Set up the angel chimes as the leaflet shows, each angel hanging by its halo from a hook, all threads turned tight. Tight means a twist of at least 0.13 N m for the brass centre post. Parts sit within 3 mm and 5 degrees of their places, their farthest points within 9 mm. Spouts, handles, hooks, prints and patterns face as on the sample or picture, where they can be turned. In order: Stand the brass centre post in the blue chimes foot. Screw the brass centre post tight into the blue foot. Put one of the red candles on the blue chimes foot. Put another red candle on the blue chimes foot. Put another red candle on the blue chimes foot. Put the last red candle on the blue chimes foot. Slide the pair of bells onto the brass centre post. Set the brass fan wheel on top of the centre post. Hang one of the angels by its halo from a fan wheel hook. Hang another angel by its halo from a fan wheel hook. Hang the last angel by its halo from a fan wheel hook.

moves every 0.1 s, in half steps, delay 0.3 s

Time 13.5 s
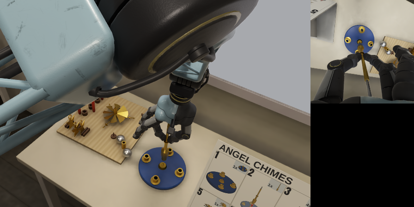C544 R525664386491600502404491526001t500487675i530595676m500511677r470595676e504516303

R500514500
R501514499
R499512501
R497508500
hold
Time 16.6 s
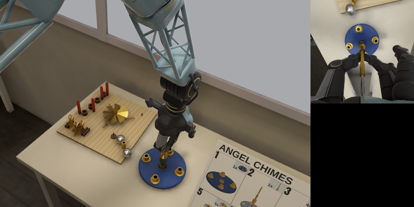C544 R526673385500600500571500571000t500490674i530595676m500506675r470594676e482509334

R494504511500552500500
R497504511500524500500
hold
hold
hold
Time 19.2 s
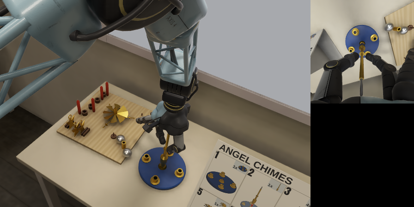C544 R525673386500600500435500576018t500478676i530625657m500520678r470625657e496513318

R500500503499398499500
R500500500499398499500e530530462
R499500499500400500500
R501500499500404500500
R500500500500416500500
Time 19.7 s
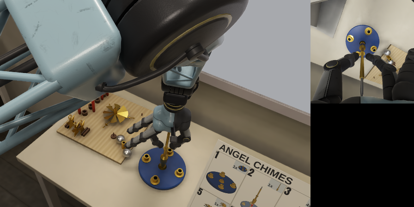C544 R525673386500600500400500495018t500478676i530625657m500520678r470625657e504519308

R499500501500434500500
R499502499500464500500
R500500500500488500500
hold
hold
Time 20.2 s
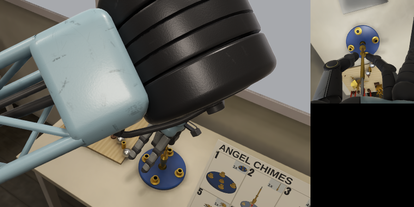C544 R525673386500600500432500427018t500478676i530625657m500520678r470625657e510526300

Rm500499500
Rt500504500m500495500
Rt500505500m500495500
Rt500505500m500495500
Rt500505500m500494500
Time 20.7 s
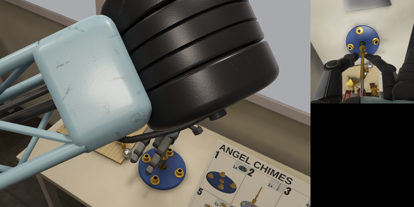C544 R525673386500600500436500423018t500478676i530625657m500519678r470625657e510526300

Rt500505500m500494500
Rt500505500m500499499
Rt500502499m500495498
Rt500513494i500498502m500477489r500498502
Rt500523487i500494505m500461477r500494505
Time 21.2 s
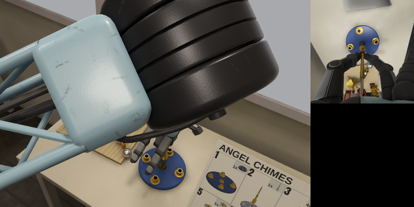C544 R525673386500600500436500423005t500485676i530625657m500514679r470625657e510526300

Rt500529483i500492507m500454469r500492507
R500502500i500492506m500455470r500492506
R500506500i500492506r500492506
R500506500500518500500i500492506r500492506e500502506
R500506500500544500500i500492505r500492505
R500506500500572500500i500492505r500492505
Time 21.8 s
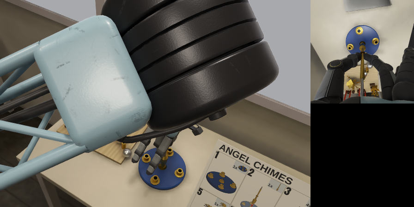C544 R525673386500600500436500423001t500487675i530617663m500512678r470617663e510526300

R499506501501588499500e478478529
R497506500501598499500t500527485i500494504m500455471r500494504
R497506500503602500500
R499506501501604501500
R497506500500604500500i500499500r500499500
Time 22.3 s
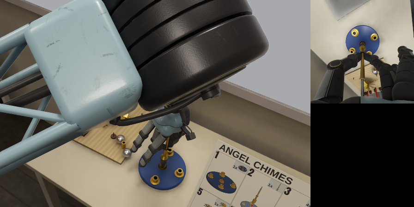C544 R525673386500600500410500456001t500488674i530606671m500512678r470606671e508523304

R497506500500606500500i500501499r500501499
R497506500500608500500
R497506500500608500500i500498501r500498501e470482540
R497506500500610500500
R496506501500614500500
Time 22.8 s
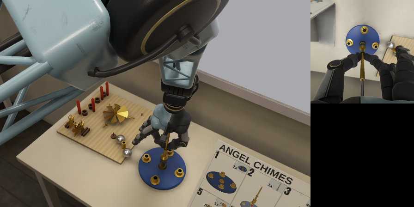C544 R525673386500600500409500542001t500487675i530601674m500512677r470601674e500516313

R496506501500616500500
R496506501500616500500
R497506503500614500500
R497506503500614500500
R497506503500616500500
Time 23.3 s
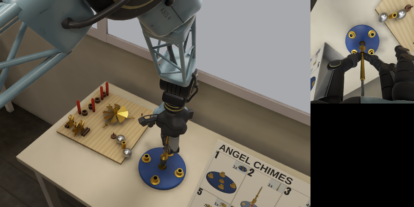C544 R525673386500600500482500598001t500487675i530600675m500511677r470600675e491512323

R496506501500616500500
R497506503500616500500
R497506503500612500500e467502540
R497506503500598500500
R499506501501580501500
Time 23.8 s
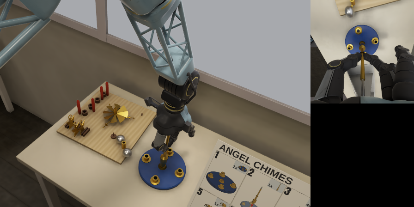C544 R525673385500600500573500569001t500487675i530599675m500511677r470599675e481509335

R499504501501548501500
R499504501500520500500
hold
hold
Rt500523488i500499500m500463478r500499500
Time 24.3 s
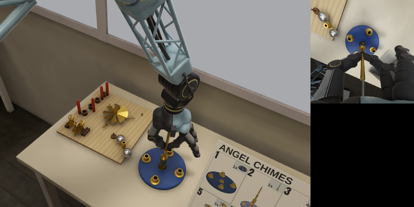C544 R525673386500600501600500501001t500487675i530599675m500512677r470599675e475508342

R499502501t500509496m500485493
R499500501t500499500i500501500m500499500r500501500
R499498501499496501500i500501500m500501500r500501500
R499498501499474501500
R499500501500448500500t500500499
R500500500500418500500t500498499m500501499
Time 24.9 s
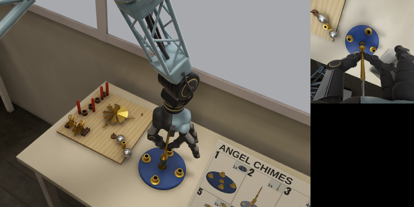C544 R525673386500600500600500499004t500485675i530600675m500513678r470600675e474508342

R500498500500398500500t500494500i500507496m500505499r500507496
R500498500500388500500t500492501i500513492m500506500r500513492
R500500500500386500500t500495501i500518488r500518488
R500500500499386501500i500516488m500502501r500516488
R500500500499386501500i500511491r500511491
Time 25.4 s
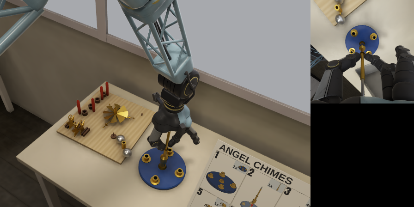C544 R525673386500600500582500557012t500482675i530603673m500517677r470603673e479508337

R500500500500388500500i500507494r500507494
R499502499500388500500i500504496m500499500r500504496
R500500500500386500500i500503498r500503498e543518453
R500500500499386501500
R501500501500390500500
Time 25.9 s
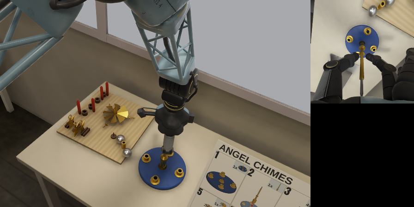C544 R525673386500600500507500600019t500478675i530622659m500520678r470622659e488510327

R500502500500392500500
R499500501500394500500e536524457
R500498500499396499500
R500500500499398499500
R499500501500398500500e531528460
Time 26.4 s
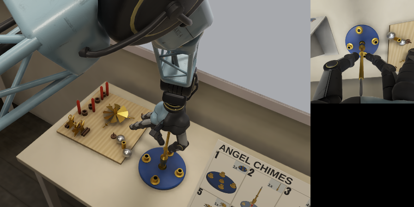C544 R525673386500600500416500554018t500478675i530625657m500519678r470625657e498515316

R499500499499398501500
R501502499500400500500
R501500501500404500500e526528467
R499502501500416500500
R501500499500434500500
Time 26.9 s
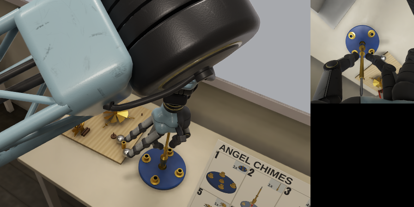C544 R525673386500600500405500468018t500478675i530625657m500519678r470625657e506521306

R499500499500464500500
hold
hold
hold
Rt500501501m500497500
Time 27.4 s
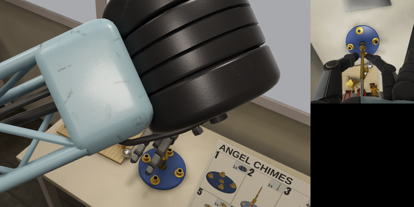C544 R525673386500600500437500423018t500478675i530625657m500519678r470625657e511527300

Rt500504501m500494500
Rt500504500
Rt500505500m500494500
Rt500506500m500494500
Rm500499499
Rt500505500m500500499
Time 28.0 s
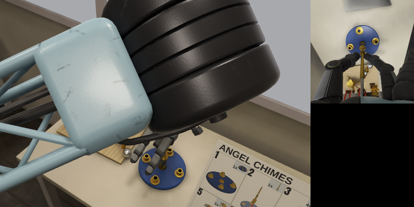C544 R525673386500600500436500423010t500481676i530625657m500515679r470625657e510526300

Rt500508497i500498501m500485494r500499501
Rt500518490i500495504m500467483r500495504
Rt500528483i500493506m500454470r500493506
R500500500t500529483i500492506m500454469r500493506
R501504501i500492506r500492506
R500506500500506500500i500492506r500492506
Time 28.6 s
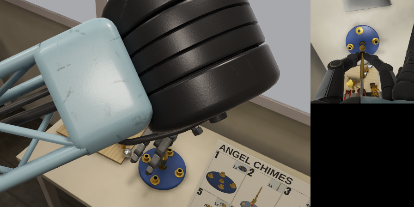C544 R525673386500600500436500423002t500486676i530621660m500512678r470621660e510527300

R500506500500530500500i500492505r500492506e497498508
R500506500501558499500i500492505m500455470r500492505
R500506500501582499500i500492505r500494504
R500506500500594500500i500492505r500497502e478476532
R499506501500600500500i500492504m500455471r500496502
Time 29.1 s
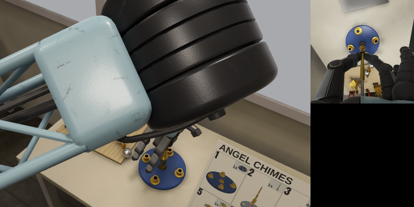C544 R525673386500600500427500432001t500487675i530609669m500512678r470611668e510527301

R499506501500604500500r500498501
R497506500500606500500i500496502r500498501
R497506500500606500500i500496501r500497501e471478536
R497506500501606499500
R497506500501606499500
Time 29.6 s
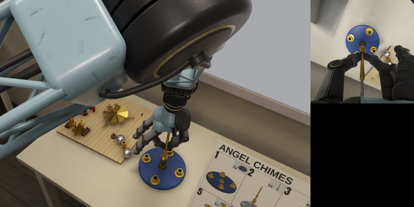C544 R525673386500600500400500508001t500487675i530598675m500511678r470604673e504520308

R497506500500610500500r500496502
R497506500501612501500r500495502
R497506500501614501500
R496504501500614500500
R496506501499616501500
